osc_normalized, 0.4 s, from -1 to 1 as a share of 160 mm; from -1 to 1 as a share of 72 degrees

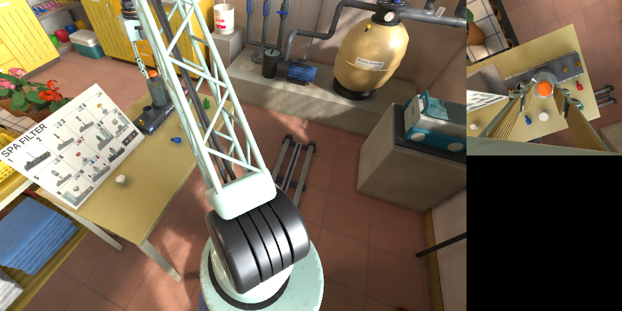R 768 -612 1040, 0 0 -100, -49 -87 0, 51. Base. Camera 10 141 1623, 25 -57 -78, -92 -40 0

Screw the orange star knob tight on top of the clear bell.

[-0.001, 0.000, 0.004, 0.001, -0.001, 0.482, 0.42, 0.000, 0.000, 0.000]
